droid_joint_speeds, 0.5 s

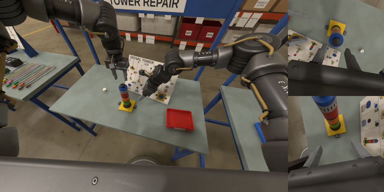R joints 98 14 -108 101 -43 -1 100, 525 35 190, 11 49 -87, 97 -22 0, 80. L joints 124 14 -128 95 -59 30 -20, 553 159 294, 0 0 -100, 15 99 0, 50. Torso joints 775. Base. Camera 126 3 665, 62 3 -78, 5 -100 0

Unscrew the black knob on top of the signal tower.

[0.00, 0.00, 0.00, 0.00, 0.00, 0.00, 0.00, 0.27, 0.01, 0.00, -0.01, 0.00, 0.01, 0.00, -2.04, 0.55, 0.000, 0.000, 0.000, 0.000]
